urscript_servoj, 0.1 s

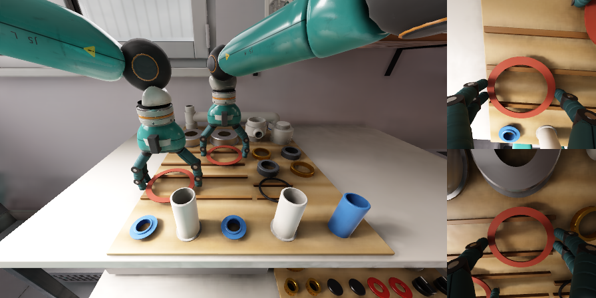R joints 92 8 -79 27 -92 78 -53, 591 -3 33, -1 -1 -100, 1 -100 1, 107, tips 0 -64 146, 12 60 147, -12 60 146. L joints 85 46 -87 95 -98 72 -21, 464 123 29, 1 1 -100, 1 -100 -1, 108, tips 0 63 145, 12 -62 147, -12 -62 147. Torso joints 472. Base. Head 0 30. Camera 198 0 268, 87 0 -50, 0 -100 0
servoj([1.5981, 0.1337, -1.3741, 0.4735, -1.6117, 1.3605, -0.9196]) # right
rq_move(39) # right
set_thumb([0.000, -0.064, 0.146]) # right
set_index([0.012, 0.060, 0.147]) # right
set_middle([-0.012, 0.060, 0.146]) # right
servoj([1.4886, 0.8082, -1.5137, 1.6662, -1.7131, 1.2563, -0.3642]) # left
rq_move(37) # left
set_thumb([0.000, 0.063, 0.145]) # left
set_index([0.012, -0.062, 0.147]) # left
set_middle([-0.012, -0.062, 0.147]) # left
set_torso([0.472])
set_base([0.000, 0.000, 0.0000])
set_head([0.0002, 0.5219])

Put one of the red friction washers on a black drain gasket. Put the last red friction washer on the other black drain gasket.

servoj([1.5964, 0.2326, -1.3751, 0.6273, -1.6118, 1.3779, -0.8628]) # right
rq_move(68) # right
set_thumb([0.000, -0.061, 0.146]) # right
set_index([0.012, 0.058, 0.147]) # right
set_middle([-0.012, 0.058, 0.147]) # right
servoj([1.5043, 0.8164, -1.5027, 1.6711, -1.6950, 1.2740, -0.3692]) # left
rq_move(42) # left
set_thumb([0.000, 0.061, 0.146]) # left
set_index([0.012, -0.060, 0.147]) # left
set_middle([-0.012, -0.061, 0.147]) # left
set_base([0.000, 0.000, -0.0001])
